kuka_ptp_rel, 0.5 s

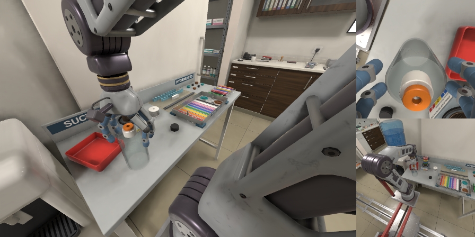R joints 0 -21 131 0 69 -29, 572 1 117, 1 0 -100, 87 49 1, 85, tips 18 -51 146, 18 50 147, -18 51 147, -18 -50 147. Torso joints 218. Base. Camera 304 120 358, 51 -65 -57, -79 -61 0

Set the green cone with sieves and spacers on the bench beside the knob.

PTP_REL {A1 0.01, A2 -0.29, A3 -1.08, A4 0.00, A5 1.38, A6 -0.01}
GRIP(99.7)
SET_thumb({thumb_x 0.5, thumb_y -2.8, thumb_z 0.1})
SET_index({index_x 0.0, index_y 3.6, index_z 0.1})
SET_middle({middle_x 0.0, middle_y 3.6, middle_z 0.1})
SET_ring({ring_x 0.0, ring_y -3.4, ring_z 0.3})
